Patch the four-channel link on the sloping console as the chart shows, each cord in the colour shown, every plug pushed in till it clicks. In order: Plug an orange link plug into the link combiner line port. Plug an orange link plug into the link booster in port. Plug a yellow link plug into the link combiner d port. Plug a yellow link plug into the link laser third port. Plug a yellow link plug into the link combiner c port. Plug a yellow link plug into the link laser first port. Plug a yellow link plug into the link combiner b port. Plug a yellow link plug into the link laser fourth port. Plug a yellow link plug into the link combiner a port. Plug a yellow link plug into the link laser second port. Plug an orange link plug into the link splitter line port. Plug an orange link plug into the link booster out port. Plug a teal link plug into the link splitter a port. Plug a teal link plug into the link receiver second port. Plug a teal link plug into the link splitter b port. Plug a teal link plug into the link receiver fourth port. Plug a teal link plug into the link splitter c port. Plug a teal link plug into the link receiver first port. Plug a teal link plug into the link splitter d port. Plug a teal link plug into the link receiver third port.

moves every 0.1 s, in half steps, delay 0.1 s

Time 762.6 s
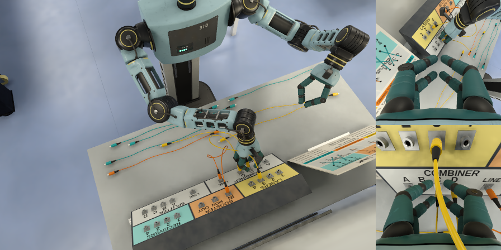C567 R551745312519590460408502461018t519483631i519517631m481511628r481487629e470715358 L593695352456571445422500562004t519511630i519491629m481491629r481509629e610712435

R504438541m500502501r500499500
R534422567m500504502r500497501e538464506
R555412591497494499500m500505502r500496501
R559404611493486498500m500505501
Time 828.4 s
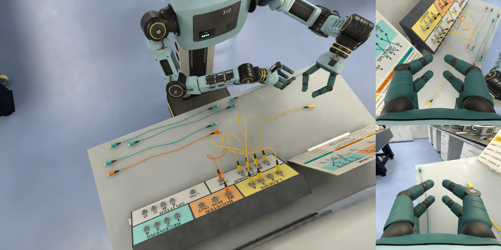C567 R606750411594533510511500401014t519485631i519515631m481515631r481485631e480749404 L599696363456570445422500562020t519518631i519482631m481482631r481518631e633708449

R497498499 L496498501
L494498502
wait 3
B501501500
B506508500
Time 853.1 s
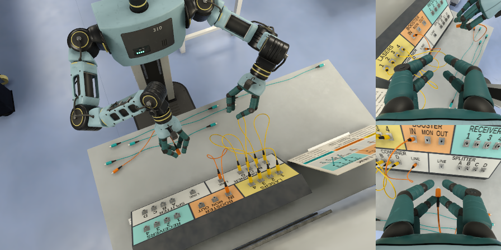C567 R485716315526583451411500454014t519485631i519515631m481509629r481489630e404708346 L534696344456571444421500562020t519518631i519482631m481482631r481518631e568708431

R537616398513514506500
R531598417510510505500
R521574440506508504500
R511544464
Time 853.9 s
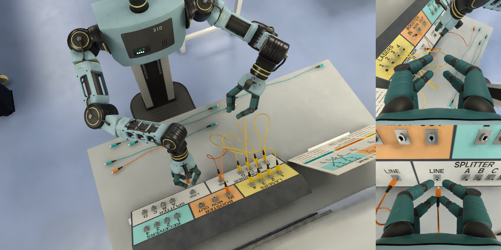C567 R493738296517588456407499463014t519485631i519515631m481509629r481489630e415710349 L534696344456570444421500562020t519518631i519482631m481482631r481518631e568708431

hold
hold
R501506496501500497500
R503514490
R507520485503498497500
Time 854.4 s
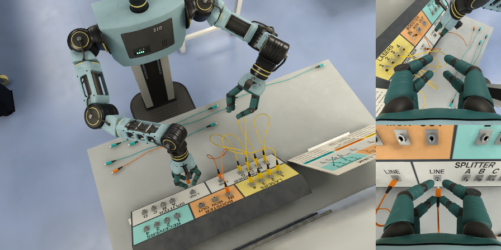C567 R493739295517588456407500463014t519485631i519515631m481509629r481489630e415710349 L534696344456570444421500562020t519518631i519482631m481482631r481518631e568708431

R507522483503498497500
R507518485
R506516485
R504512486
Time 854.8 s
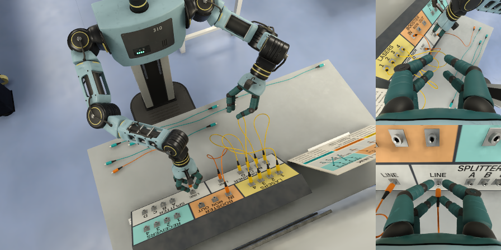C567 R495743292519589458408501462014t519485631i519515631m481509629r481489630e417710350 L535696344456570444421500562020t519518631i519482631m481482631r481518631e568708431

R502512489
R502512489
R504514486
R503516484
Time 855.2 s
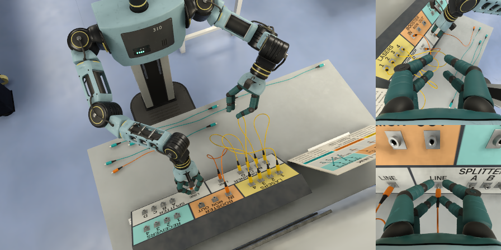C567 R495744291519589458408502462014t519485631i519515631m481508629r481489630e419710350 L534695345456570444421500562020t519518631i519482631m481482631r481518631e568708431

R505518483
R503518484m500492497
R503518484
hold
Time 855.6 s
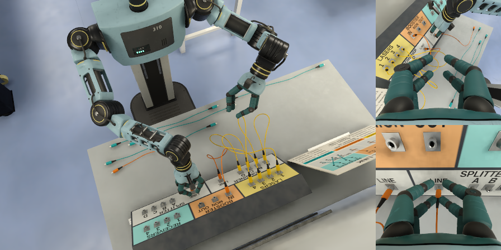C567 R496745289519589459408502462014t519485631i519515631m481508628r481489629e421709351 L534695345456570444421500562020t519518631i519482631m481482631r481518631e568708431

hold
R499506496
R495500504497500499500
R495498504
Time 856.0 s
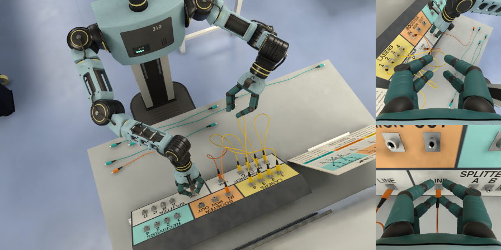C567 R496745289519589459408502462014t519485631i519515631m481508628r481489629e421709351 L534695345456570444421500562020t519518631i519482631m481482631r481518631e568708430

hold
hold
hold
hold
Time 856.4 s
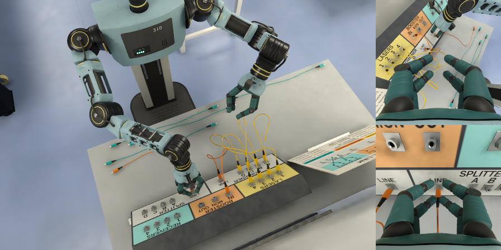C567 R496745289519589458408502462014t519485631i519515631m481509629r481489629e420710350 L534696344456570444421500562020t519518631i519482631m481482631r481518631e568708431

Rm500492497
Rm500496498r500505498 Lt500498499i500504499m500504499r500496499
R497500503m500500499r500499500 Lt500491497i500514495m500514495r500486495
Rt500498500i500502500m500502500r500498500 Lt500496499i500506498m500506498r500494498
Rm500502500r500498500 Lt500491497i500514494m500514494r500486494
Rt500498500i500502500 Lt500501501i500499501m500500501r500501501
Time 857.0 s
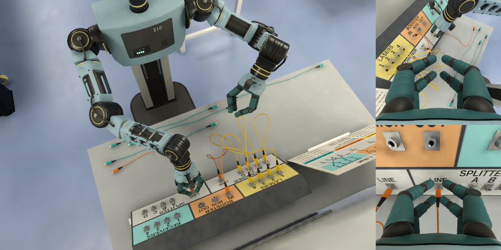C567 R496745290519589458408502462014t519485631i519515631m481510629r481488630e419710350 L535696344456570444421500562006t519512629i519490628m481490629r481509628e568708431

Rr500499500 Lt500503502i500493503m500493503r500507503
R494488508
R490468520 Lm500494502
R481440538499496498500m500503501r500498500 L488502502
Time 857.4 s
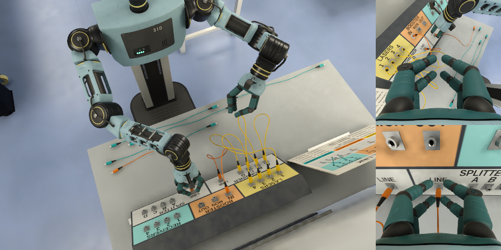C567 R496745290519589458408502462018t519483631i519517631m481511629r481487630e419710350 L535696344456570444421500562010t519514631i519488630m481487630r481512630e568708431

R472412560497490497500i500501500m500505502r500497501 L471508502497502503500t500501500
R464394578492482494500m500505502r500497501 L439518500494506506500
R457384591487474494500m500504501r500497501 L406530499491510510500
R452382593483464489500 L376542496489514512500
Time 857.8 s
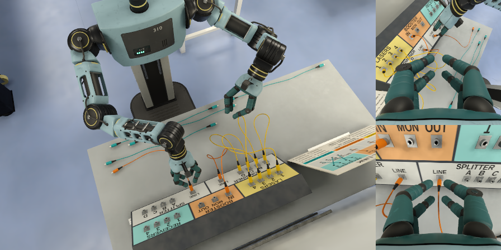C567 R492733298523587457410502457019t519483631i519517631m481515630r481484630e413711348 L531697344455569444422500563014t519515631i519485631m481485631r481515631e568709431

R444382589478456484500e410498491 L359548496488516515500
R435388575473450478500m500501500 L351552497486516515500
R429398558467446471500 L347552498484516516500
R428410542465446466500 L346554501484516516500
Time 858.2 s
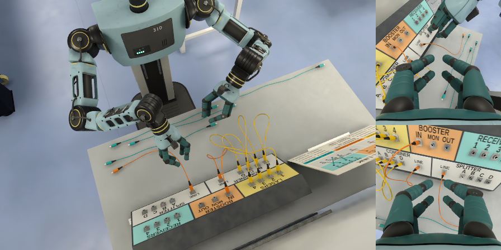C567 R485714312540579453421503438019t519483631i519518631m481517631r481483631e399711347 L510704343446562444427498568014t519515631i519485631m481485631r481515631e564717429

R428420529464446462500 L344556503485516518500
R437432520467452465500 L346560509485518518500
R450446513473462471500 L350564512485516518500
R467462509483474481500 L355570521484516516500
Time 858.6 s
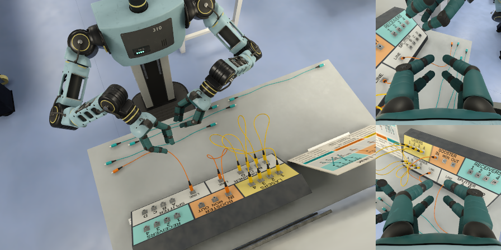C567 R475702317564562455441503420019t519483631i519518631m481517631r481482631e378715352 L488712343437554444433498574014t519515631i519485631m481485631r481515631e556727426

R482478504490486489500 L359576528484516516500
L364582536484516516500
L370588541486516515500
L383598542487514513500
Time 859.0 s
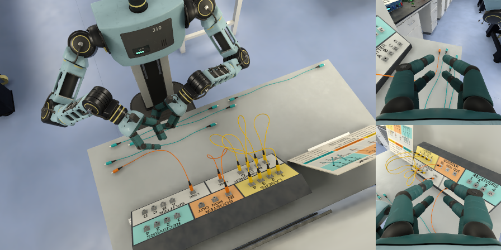C567 R470695318576550459453500412019t519483631i519518631m481518631r481482631e371716355 L465723345428543446440499580014t519515631i519485631m481485631r481515631e546738427

L405608537491510511500
L434608529492508507500
L462594518495504504500
L484570510
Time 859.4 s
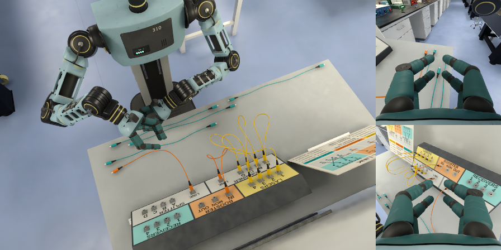C567 R470695318577550460453500412019t519483631i519518631m481518631r481482631e371716355 L445741352421534449446500584014t519515631i519485631m481485631r481515631e537746434

hold
hold
hold
hold
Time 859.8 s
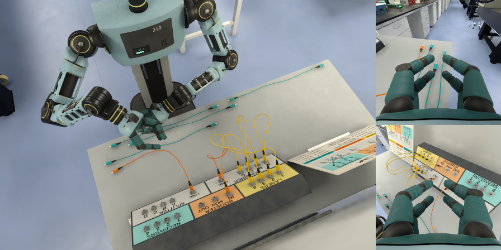C567 R470695318577550459453500412019t519483631i519518631m481518631r481482631e371716355 L443750353420533450447500585014t519515631i519485631m481485631r481515631e536748437

hold
hold
hold
R501500504
R503500503 L503498503
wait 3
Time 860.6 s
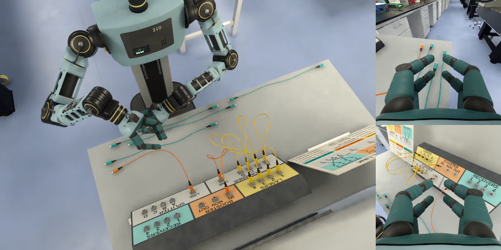C567 R470695318577550459453500412019t519483631i519518631m481518631r481482631e371716355 L443750353420533450447500585014t519515631i519485631m481485631r481515631e536748437

hold
B501497500
B505486500
B511472500
B516460500
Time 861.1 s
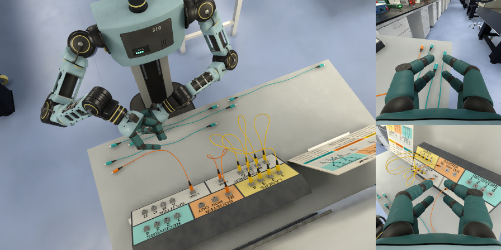C567 R470695317577550459453500412019t519483631i519518631m481518631r481482631e369716354 L442749352420532450447500585014t519515631i519485631m481485631r481515631e535748435

B519451500
B520448501
B519449501
B516456500
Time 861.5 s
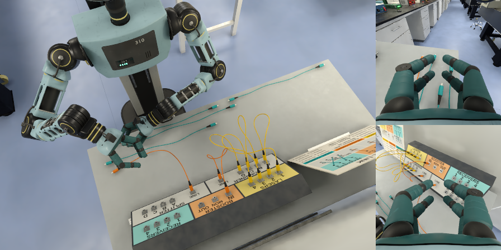C567 R453696301577550460453500412019t519483631i519518631m481518631r481482631e354716339 L426750336420533450447500585014t519515631i519485631m481485631r481515631e519748421

B513466500
B508480500
hold
L506498506
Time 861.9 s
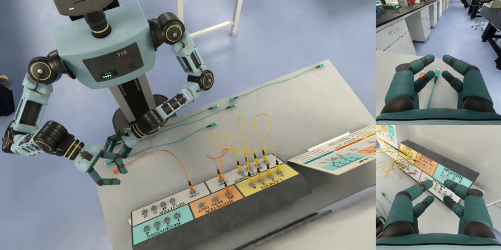C567 R441696290577549460453501411019t519483631i519518631m481518631r481482631e342716328 L414750325420533450447500585014t519515631i519485631m481485631r481515631e507748410

hold
hold
hold
hold
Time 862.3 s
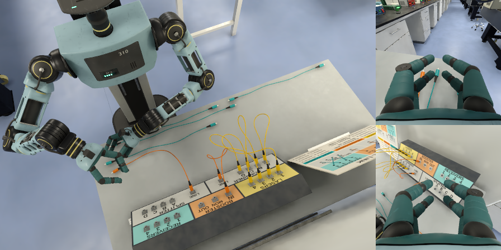C567 R442695292577550460453500411019t519483631i519518631m481518631r481482631e342716328 L415750326420532449447500585014t519515631i519485631m481485631r481515631e507748410

hold
hold
L506488492
L510478475
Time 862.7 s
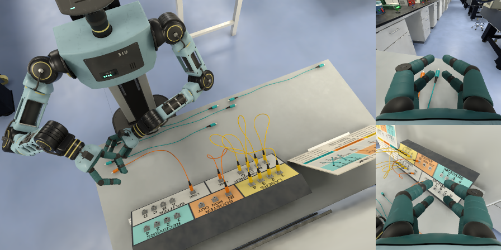C567 R442695291577550460453500412019t519483631i519518631m481518631r481482631e342716328 L414750326420533450447500585014t519515631i519485631m481485631r481515631e507748410

L520464449
L528464433
L526502440
L518550460
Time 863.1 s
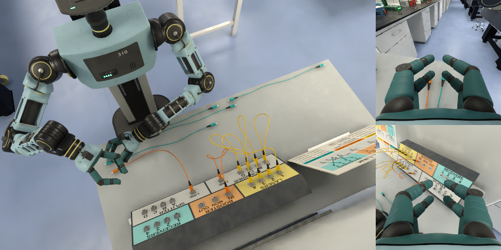C567 R441696291577550460453500412019t519483631i519518631m481518631r481482631e342716328 L417746319420533450447500585014t519515631i519485631m481485631r481515631e508746405

L509572482
L505566496
L503542501500500500500
hold
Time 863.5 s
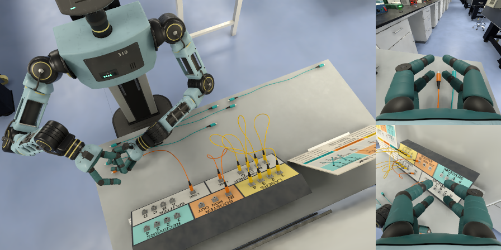C567 R442695291577550460453500412019t519483631i519518631m481518631r481482631e342716328 L419754314420533450447500585014t519515631i519485631m481485631r481515631e507745403

L501508502
hold
hold
hold
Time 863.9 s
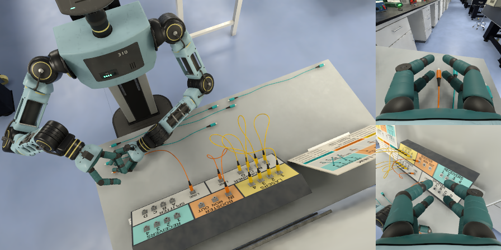C567 R441696291577550460453500412019t519483631i519518631m481518631r481482631e342716328 L419757314420533450447500585014t519515631i519485631m481485631r481515631e507746404

L499514503
L499526503
L499532503
L501530502
L501524502
